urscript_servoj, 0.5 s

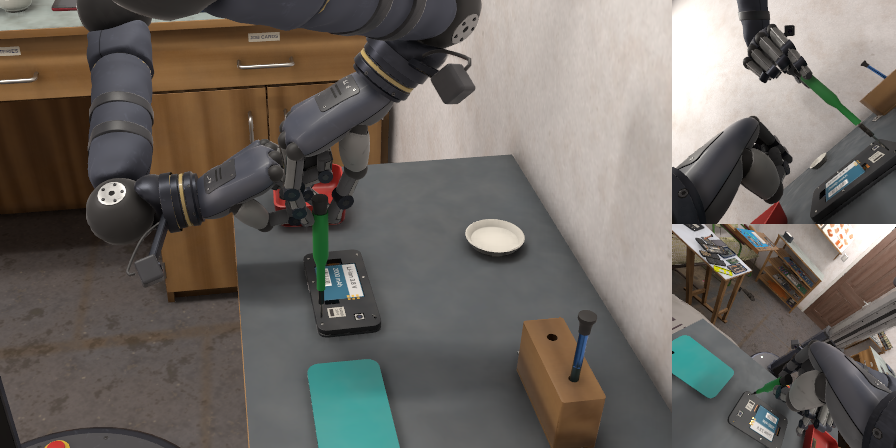R joints 76 25 -104 77 105 -98 -145, 445 -160 1028, -3 2 -100, -96 -29 2, 1, tips 15 37 124, 16 62 125, 7 45 63, -10 43 56, -22 42 51. L joints 14 -2 -84 64 -82 -92 103, 435 -48 961, 83 26 -49, -51 2 -86, 0, tips 21 -44 81, 17 -48 124, 6 -44 74, -10 -40 66, -23 -38 60. Torso joints 920. Base. Camera 509 -868 1489, -6 83 -56, 100 7 -1
servoj([1.3212, 0.4277, -1.8120, 1.3398, 1.8358, -1.7149, -2.5271]) # right
rq_move(252) # right
set_thumb([0.015, 0.037, 0.124]) # right
set_index([0.016, 0.062, 0.125]) # right
set_middle([0.007, 0.045, 0.063]) # right
set_ring([-0.010, 0.043, 0.056]) # right
set_little([-0.022, 0.042, 0.051]) # right
servoj([0.2495, -0.0406, -1.4669, 1.1119, -1.4272, -1.6070, 1.7997]) # left
rq_move(255) # left
set_thumb([0.021, -0.044, 0.081]) # left
set_index([0.017, -0.048, 0.124]) # left
set_middle([0.006, -0.044, 0.074]) # left
set_ring([-0.010, -0.040, 0.066]) # left
set_little([-0.023, -0.038, 0.060]) # left
set_torso([0.920])
set_base([0.000, 0.000, 0.0000])

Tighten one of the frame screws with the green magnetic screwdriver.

servoj([1.3208, 0.4233, -1.8169, 1.3403, 1.8220, -1.7156, -2.5342]) # right
rq_move(255) # right
set_thumb([0.018, 0.056, 0.117]) # right
set_index([0.018, 0.044, 0.118]) # right
set_ring([-0.010, 0.042, 0.056]) # right
set_little([-0.021, 0.041, 0.051]) # right
set_index([0.017, -0.048, 0.125]) # left
set_middle([0.006, -0.044, 0.075]) # left
set_base([0.000, 0.000, -0.0002])
